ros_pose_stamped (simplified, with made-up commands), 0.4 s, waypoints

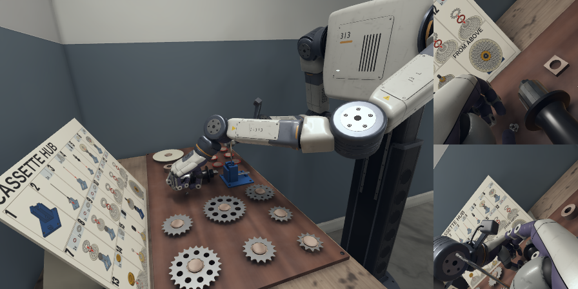R 469 -160 970, 56 83 -3, 83 -56 0, 96, tips 15 -12 123, 23 106 124, 6 107 125, -10 41 66, -21 39 59. L 650 -117 845, 4 -1 -100, -96 27 -4, 10, tips 17 -29 106, 18 -65 107, 6 -43 75, -10 -40 66, -22 -39 60. Base. Camera 790 477 1210, -37 -87 -34, -91 40 -5
right_pose: {position: {x: 0.4693, y: -0.1600, z: 0.9701}, orientation: {x: -0.634, y: -0.338, z: -0.614, w: 0.325}}
right_gripper: {position: 0.0960}
right_thumb: {thumb_x: 0.0151, thumb_y: -0.0120, thumb_z: 0.1228}
right_index: {index_x: 0.0232, index_y: 0.1055, index_z: 0.1243}
right_middle: {middle_x: 0.0062, middle_y: 0.1065, middle_z: 0.1250}
right_ring: {ring_x: -0.0097, ring_y: 0.0406, ring_z: 0.0657}
right_little: {little_x: -0.0214, little_y: 0.0390, little_z: 0.0593}
left_pose: {position: {x: 0.6499, y: -0.1169, z: 0.8449}, orientation: {x: -0.602, y: 0.798, z: -0.016, w: 0.014}}
left_gripper: {position: 0.0102}
left_thumb: {thumb_x: 0.0174, thumb_y: -0.0288, thumb_z: 0.1064}
left_index: {index_x: 0.0177, index_y: -0.0646, index_z: 0.1074}
left_middle: {middle_x: 0.0061, middle_y: -0.0433, middle_z: 0.0746}
left_ring: {ring_x: -0.0100, ring_y: -0.0399, ring_z: 0.0663}
left_little: {little_x: -0.0216, little_y: -0.0393, little_z: 0.0601}
base: {forward: 0.0000, left: 0.0000, turn_left: 0.000}

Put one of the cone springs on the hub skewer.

right_pose: {position: {x: 0.4981, y: -0.2038, z: 0.9658}, orientation: {x: -0.627, y: -0.376, z: -0.603, w: 0.319}}
right_gripper: {position: 0.0666}
right_thumb: {thumb_x: 0.0152, thumb_y: 0.0102, thumb_z: 0.1244}
right_index: {index_x: 0.0242, index_y: 0.0862, index_z: 0.1255}
right_middle: {middle_x: 0.0061, middle_y: 0.0880, middle_z: 0.1251}
right_little: {little_x: -0.0212, little_y: 0.0390, little_z: 0.0595}
left_pose: {position: {x: 0.6499, y: -0.1177, z: 0.8277}, orientation: {x: -0.602, y: 0.798, z: -0.016, w: 0.014}}
left_gripper: {position: 0.0104}
left_thumb: {thumb_x: 0.0174, thumb_y: -0.0292, thumb_z: 0.1065}
left_index: {index_x: 0.0174, index_y: -0.0643, index_z: 0.1078}
left_middle: {middle_x: 0.0060, middle_y: -0.0434, middle_z: 0.0751}
left_ring: {ring_x: -0.0093, ring_y: -0.0400, ring_z: 0.0660}
left_little: {little_x: -0.0214, little_y: -0.0393, little_z: 0.0603}
base: {forward: 0.0000, left: 0.0001, turn_left: 0.000}
